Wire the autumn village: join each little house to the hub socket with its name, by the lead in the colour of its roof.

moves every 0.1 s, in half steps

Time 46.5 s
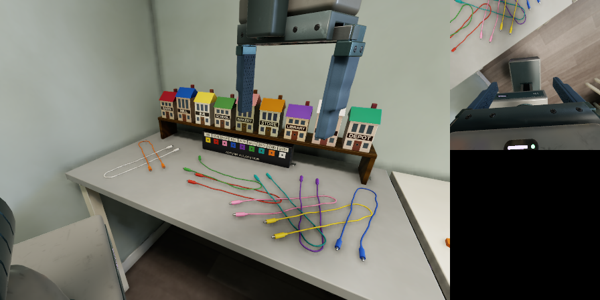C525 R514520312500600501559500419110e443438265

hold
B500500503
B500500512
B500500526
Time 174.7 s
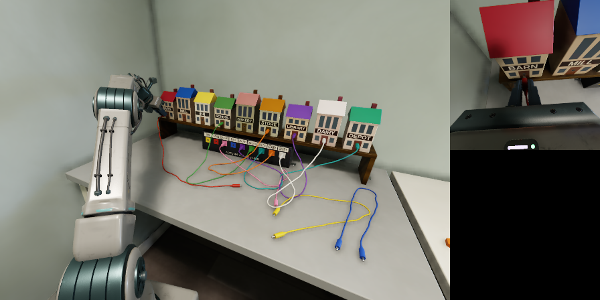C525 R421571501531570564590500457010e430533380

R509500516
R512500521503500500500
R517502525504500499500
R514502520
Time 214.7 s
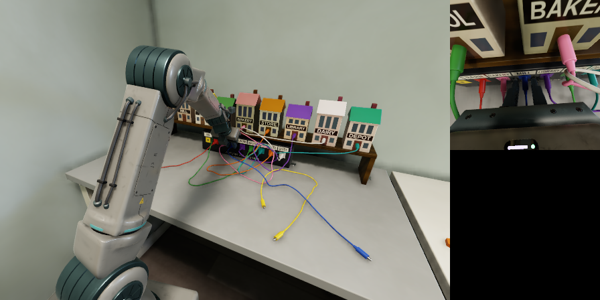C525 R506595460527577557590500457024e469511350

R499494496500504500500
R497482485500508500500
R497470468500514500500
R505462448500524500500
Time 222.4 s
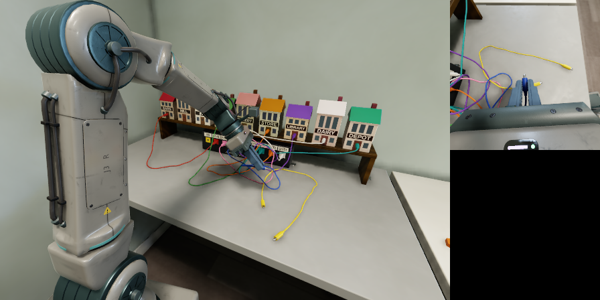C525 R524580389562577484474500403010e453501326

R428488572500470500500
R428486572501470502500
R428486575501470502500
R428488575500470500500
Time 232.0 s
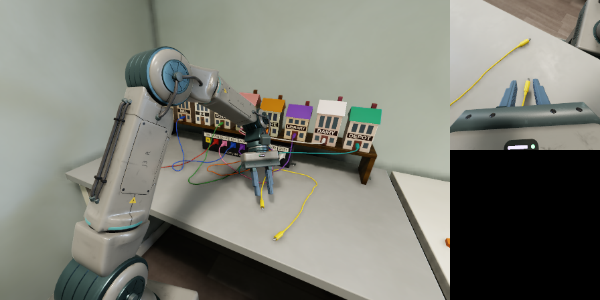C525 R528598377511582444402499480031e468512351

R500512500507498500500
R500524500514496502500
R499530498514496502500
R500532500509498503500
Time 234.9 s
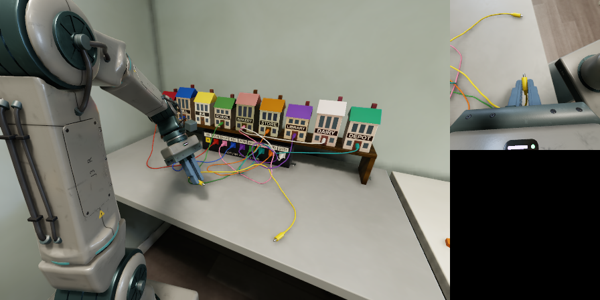C525 R476587377545585473449500414010e446499314

R408484511500462500500
R408486511500462500500
R405486510499462498500
R405486510499462498500
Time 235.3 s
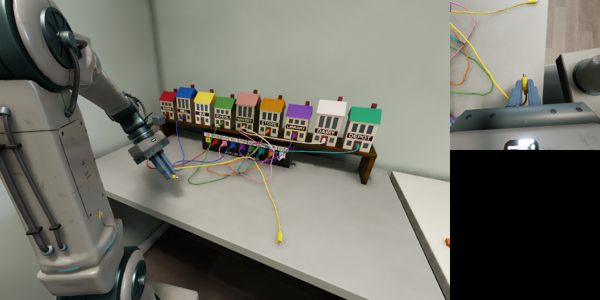C525 R456584379553584487476500403010e444499308

R406486512500462500500
R408486511500462500500
R408486511499462498500
R408486511499462498500
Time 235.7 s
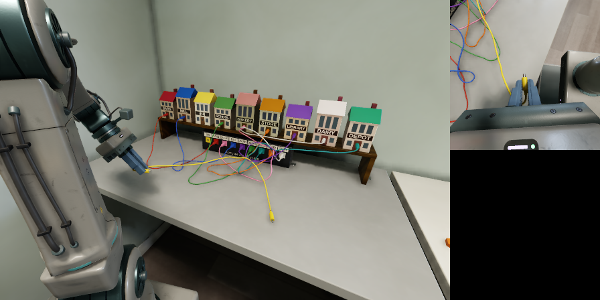C525 R435581382555583503505500400010e442499308

R406488512500460500500
R405488510502460499500
R406488509502462499500
R408490511500462500500
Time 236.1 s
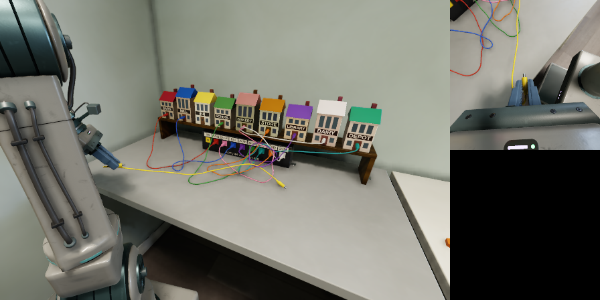C525 R417578383553583517531500405010e440499312

R406490512499462498500
R406488512500460497500
R406490512502460499500
R406490509503462500500
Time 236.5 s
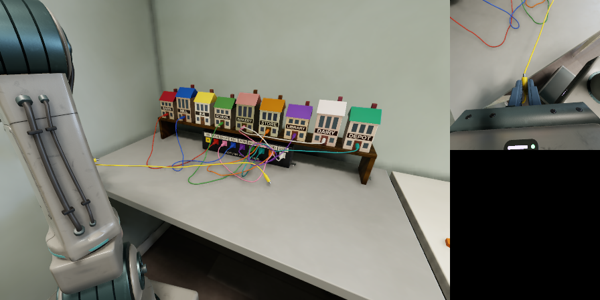C525 R394575386546582534560500420010e436500318

R406490509502462499500
R405490510502460499500
R406490512503460500500
R408490508503462500500
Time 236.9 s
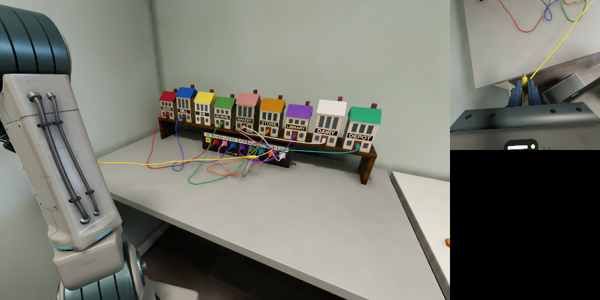C525 R373573388535581547581500441010e430502325

R417492507502462499500
R429494506502462499500
R449496504501468502500
R468498500501476502500
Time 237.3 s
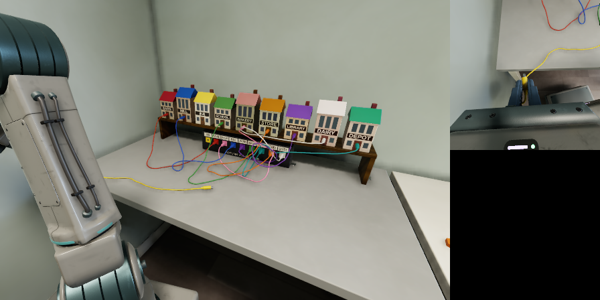C525 R358572389521580555593500464010e426503328

R486498500500486500500
hold
R500500500500500500500
R502500499
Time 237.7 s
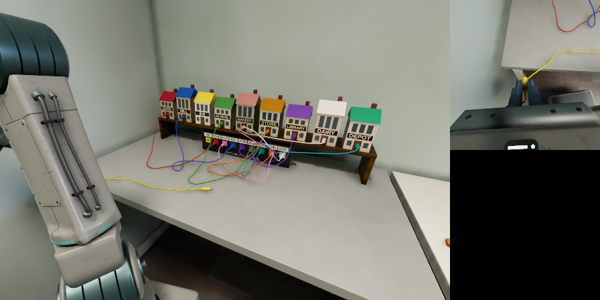C525 R356572389517580557595500470010e426503328

R504500499
R515500507
R530500515
R549498525500502500500
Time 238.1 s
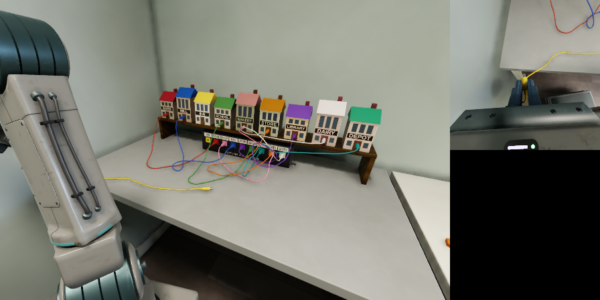C525 R359572391518580557595500470010e428502326

R566494532
R579494540
R590494545500502500500
R594496547
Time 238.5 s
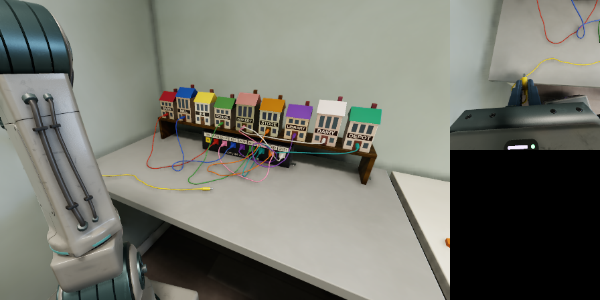C525 R375571399518580557595500469010e435500319

R593496550500502500500
R593498550
R594500551502502499500
R593502553502502499500
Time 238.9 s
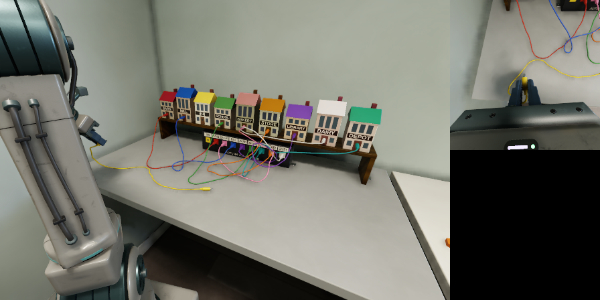C525 R396571410519580557595501468010e440499313

R590504552500504500500
R590506552
R591508554
R589512555502502499500
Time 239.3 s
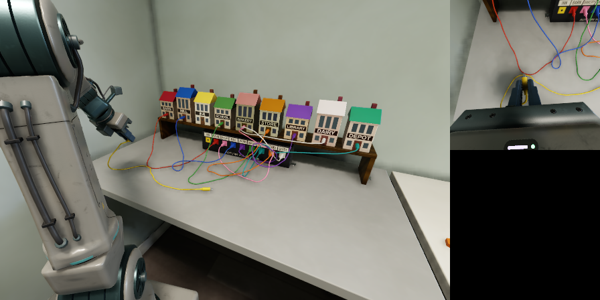C525 R416572422520580556594501466010e442499313

R588514556502504499500
R588518556500504500500
R586520557
R584522558500502500500
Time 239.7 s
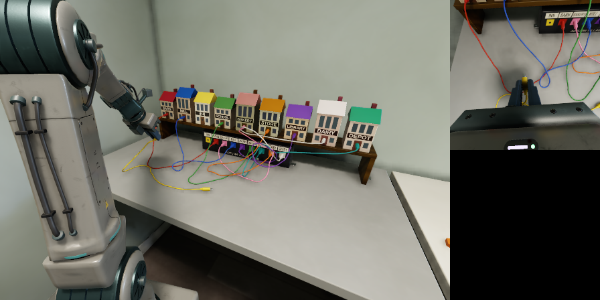C525 R435576434521580556593501464010e443500321

R584526558502504499500
R582530558502504499500
R577532558500504500500
R573534559500504500500
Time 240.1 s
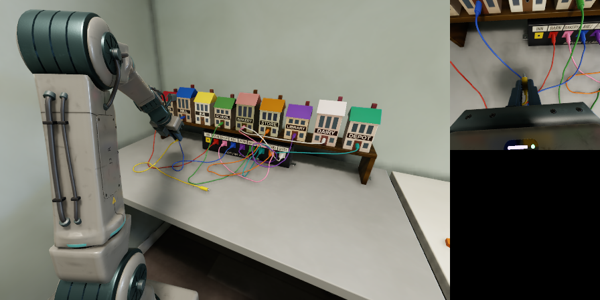C525 R452582447523580555592500462010e446502333

R566534556
R561534553502504499500
R554534550
R546534548500504500500
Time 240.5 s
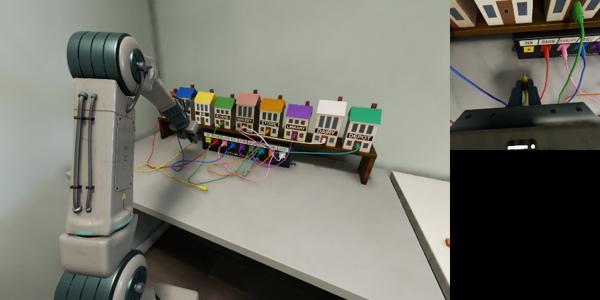C525 R466590459524580555591500459010e450507346

R540530543500504500500
R528524534501504502500
R516514523503504500500
R508506511
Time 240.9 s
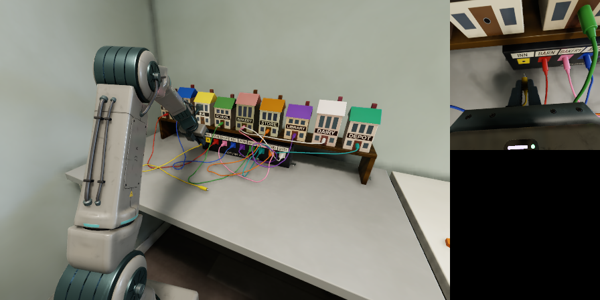C525 R472595467526580555590501456010e452511355

hold
hold
hold
R505498514498500501500
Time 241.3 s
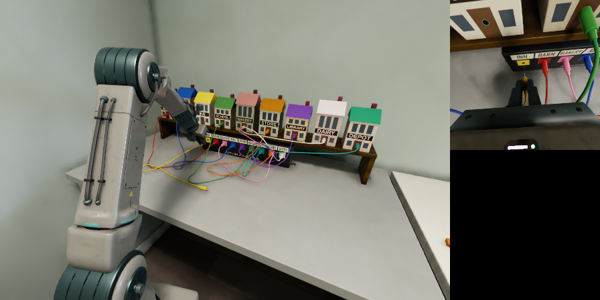C525 R473595468526580555590501456010e452512355

R511498526
R513502525
R510500518
R509498516
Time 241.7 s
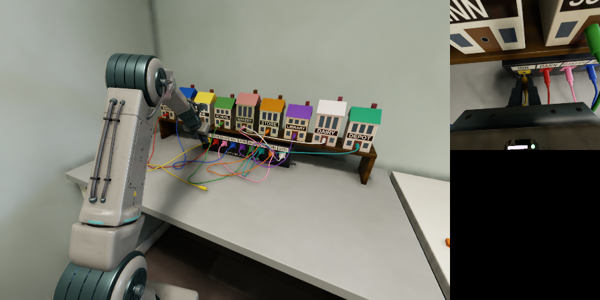C525 R475595473526580554590501456010e454514359

R509500516e511510512
R511500519502500499500e512510514
R512500524503500498500
R510500522
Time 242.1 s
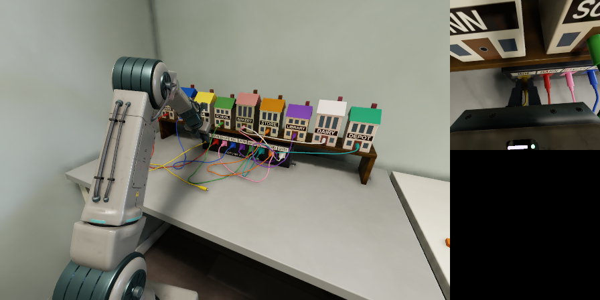C525 R476595475526580553590500456010e456516362

R510500518
hold
hold
R505500507
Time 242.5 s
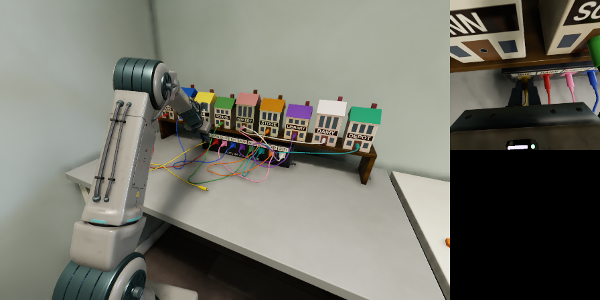C525 R476595475526581553590500456010e456516362

R499500498504500499500
R499500498502500499500
hold
R499500498
hold
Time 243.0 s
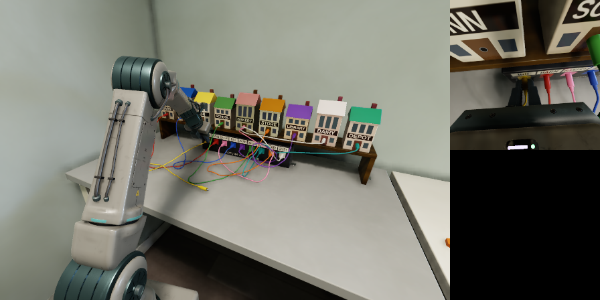C525 R476595475526580554590500456010e456516361

R499500498500500500514
hold
hold
hold
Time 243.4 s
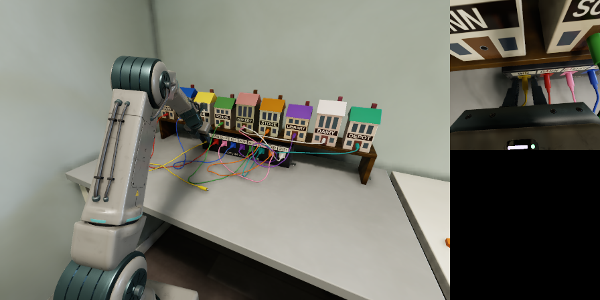C525 R476595474526580554590500456024e455516361

R499496498
R497486492500504500500
R495474482500510500500
R493456469500520500500
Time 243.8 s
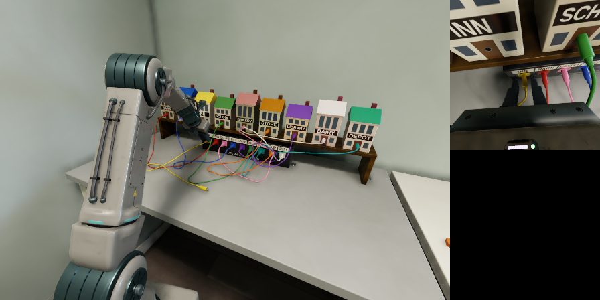C525 R475591472529580553587500451024e454514359

R492444457500528500500
R494438446502534499500
R498438438502536499500
R501438431500536500500
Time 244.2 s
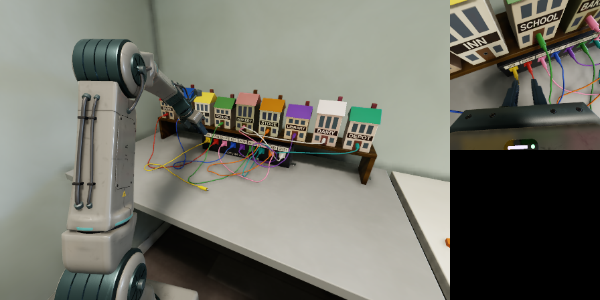C525 R474578459541579545572501431024e447508350

R503444427499536498500
R503452424499536498500
R503458420500536500500
R507464415500536500500
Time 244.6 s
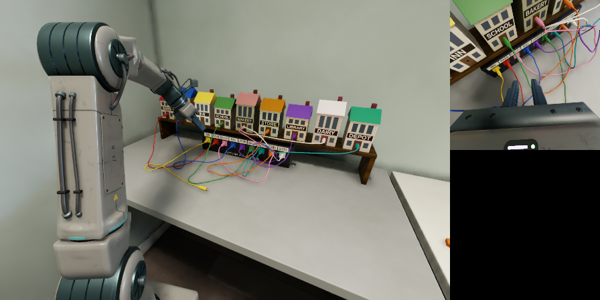C525 R475568442552579532551501414024e444504339

R505470413499536498500
R506478411499536498500
R508486409499536498500
R508498409499536498500
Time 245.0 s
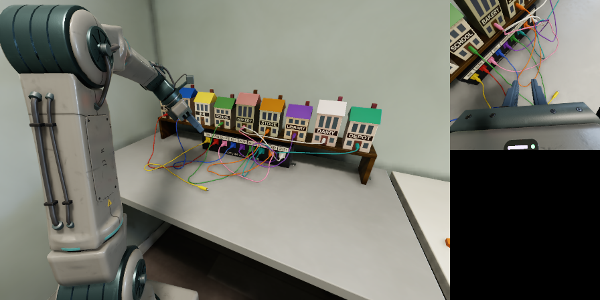C525 R476563423559579517527501404024e444501328

R509510411499536498500
R509526415499536498500
R508542421500536500500
R508560434500536500500
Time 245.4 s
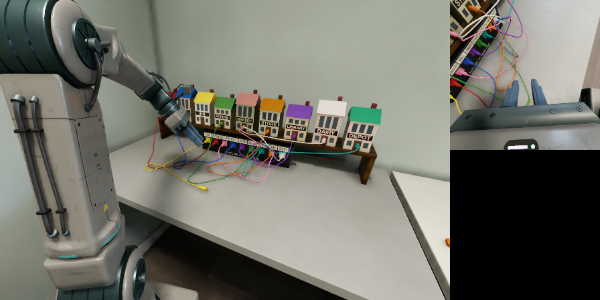C525 R478570405562578500500501400024e445500321

R508572445499536498500
R506582464499536498500
R504586475499536498500
R502580486499536498500
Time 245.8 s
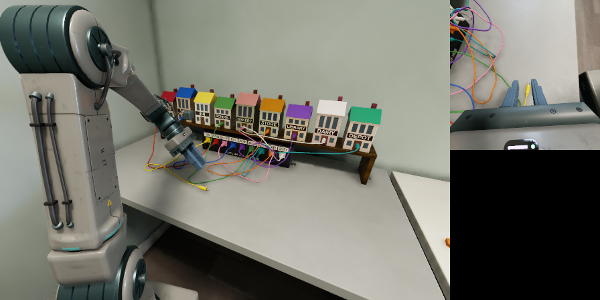C525 R480588397561577483473500404024e444501328

R503570493500534500500
R500552497500530500500
R499532498500524500500
R500514500500512500500
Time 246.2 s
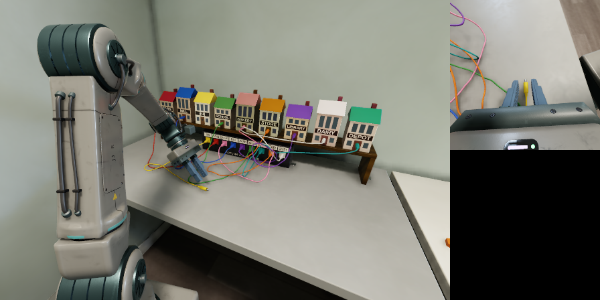C525 R480598397557577470454500411024e443504340

hold
R500500500
hold
R500502500
R500512500500504500500
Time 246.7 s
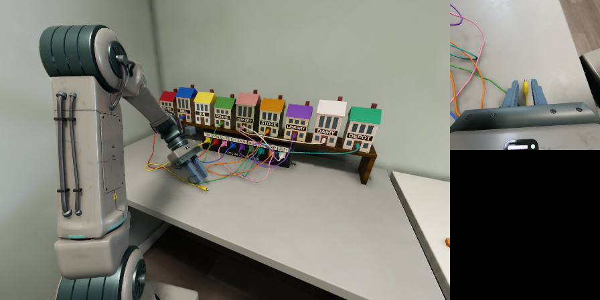C525 R480599397557577470453500412024e443505341

R500524500500506500500
R501532502
R500534500500502500500
R500530500
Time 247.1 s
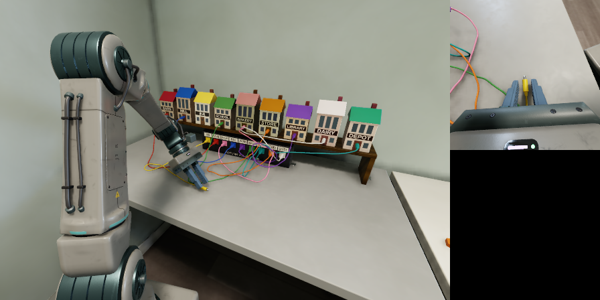C525 R480605397556577468451500413024e443506345

R498522501
R500512500501500502500
R500504500
hold
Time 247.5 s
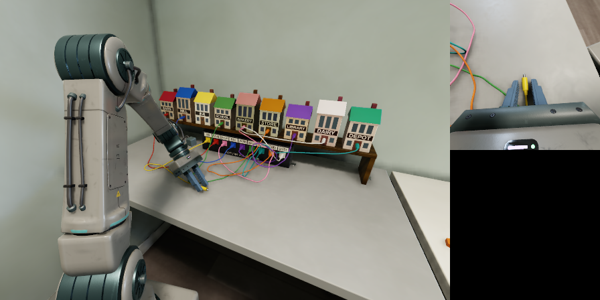C525 R480608397555577469450500413024e443507347

R500500500500500500476
hold
hold
hold
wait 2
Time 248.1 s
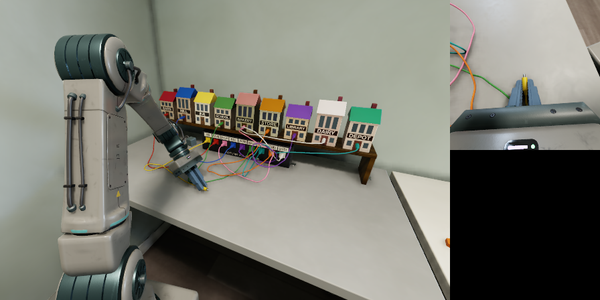C525 R480608397555577469450500413010e443507347

R501484502500496500500
R498466504500490500500
R495448511500480500500
R493440522500472500500
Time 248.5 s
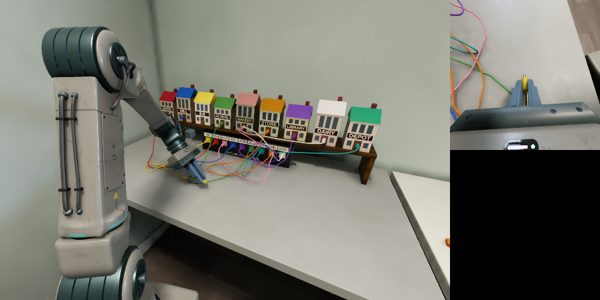C525 R479599399558577475460500408010e443505342

R491438533500466500500
R488444542499464498500
R484450550499464498500
R483456556500464500500
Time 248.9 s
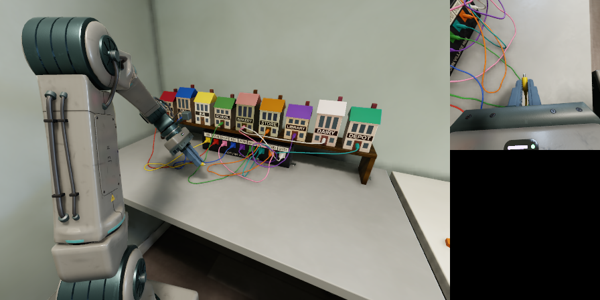C525 R476588409563577491486500401010e443503336

R483462560500464500500
R485466562500464500500
R483470563500462500500
R483472563500462500500
